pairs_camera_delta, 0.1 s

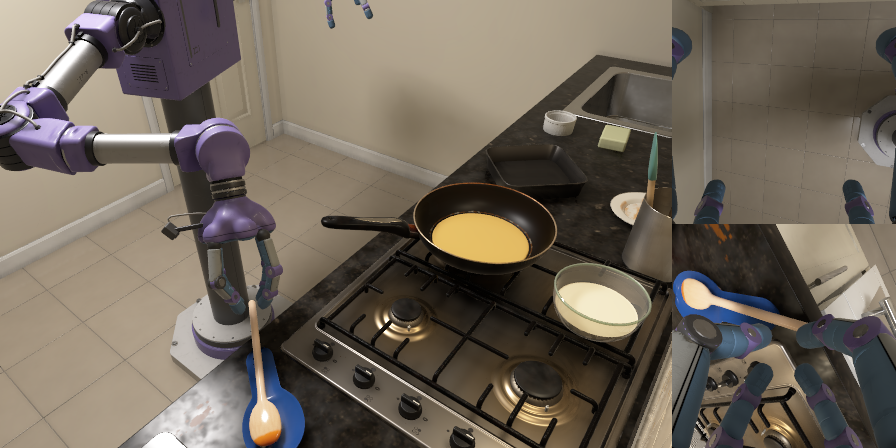R -152 132 900, 17 98 10, 52 -18 83, 38, tips 0 -29 179, 29 0 179, 0 29 179, -29 0 179. L 84 -684 1604, 43 73 54, 12 54 -83, 195, tips 0 110 179, 110 0 179, 0 -110 179, -110 0 179. Camera 710, -3 -81 -59

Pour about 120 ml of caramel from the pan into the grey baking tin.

R: position x=+23 y=-30 z=-12 rotation rx=-0.5 ry=-4.1 rz=-4.6 grip=-1 thumb thumb_x=+0 thumb_y=+1 thumb_z=+0 index index_x=+0 index_y=+0 index_z=+0 middle middle_x=+0 middle_y=+0 middle_z=+0 ring ring_x=+0 ring_y=+0 ring_z=+0 | L: position x=+0 y=+0 z=+0
